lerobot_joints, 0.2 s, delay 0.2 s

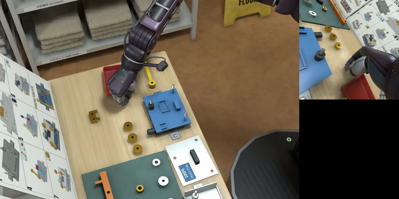R joints 102 46 -115 86 90 -38 16, 603 -188 870, 0 0 -100, 90 45 0, 0, tips 13 35 102, 15 44 103, 6 38 52, -8 36 47, -18 35 43. Torso joints 569. Base. Camera 766 552 1923, -18 -56 -81, -94 34 -3
{"j1.pos": 101.8, "j2.pos": 46.3, "j3.pos": -115.2, "j4.pos": 85.7, "j5.pos": 89.8, "j6.pos": -37.8, "j7.pos": 15.5, "grip.pos": 0, "thumb_x.pos": 13.1, "thumb_y.pos": 35.2, "thumb_z.pos": 102.5, "index_x.pos": 14.7, "index_y.pos": 43.6, "index_z.pos": 103.1, "middle_x.pos": 5.6, "middle_y.pos": 37.9, "middle_z.pos": 52.5, "ring_x.pos": -8.1, "ring_y.pos": 35.8, "ring_z.pos": 47.3, "little_x.pos": -18.3, "little_y.pos": 35.3, "little_z.pos": 43.2, "t1.pos": 568.6, "forward.pos": 0.0, "left.pos": 0.0, "turn_left.pos": 0.0}

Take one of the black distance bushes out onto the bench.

{"j1.pos": 101.0, "j2.pos": 46.2, "j3.pos": -115.5, "j4.pos": 85.6, "j5.pos": 88.8, "j6.pos": -37.0, "j7.pos": 16.8, "grip.pos": 0, "thumb_x.pos": 13.0, "thumb_y.pos": 33.8, "thumb_z.pos": 104.5, "index_x.pos": 14.2, "index_y.pos": 45.2, "index_z.pos": 105.5, "middle_x.pos": 5.6, "middle_y.pos": 36.9, "middle_z.pos": 62.3, "ring_x.pos": -8.1, "ring_y.pos": 33.8, "ring_z.pos": 55.3, "little_x.pos": -17.3, "little_y.pos": 32.3, "little_z.pos": 50.2, "t1.pos": 568.7, "forward.pos": -0.2, "left.pos": 0.0, "turn_left.pos": 0.0}
